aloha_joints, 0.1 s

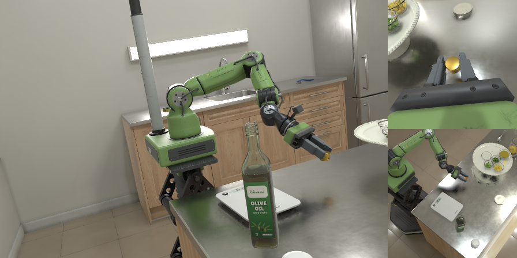R joints 13 72 -54 113 -9 -41 -129, 336 -461 91, 33 -79 -52, -92 -39 0, 32. Torso joints 329. Camera -332 -1328 460, 28 94 -22, 94 -31 -16
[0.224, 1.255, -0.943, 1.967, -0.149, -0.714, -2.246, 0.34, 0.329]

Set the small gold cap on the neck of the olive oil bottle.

[0.283, 1.114, -1.012, 2.027, -0.314, -0.696, -2.467, 0.00, 0.329]
